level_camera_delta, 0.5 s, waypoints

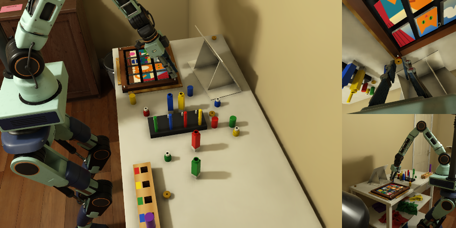R -26 858 1053, 43 90 -4, 9 0 100, 22. Base. Camera 1730, -3 73 68, 100 4 0

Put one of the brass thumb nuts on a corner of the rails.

R505508500500500500487
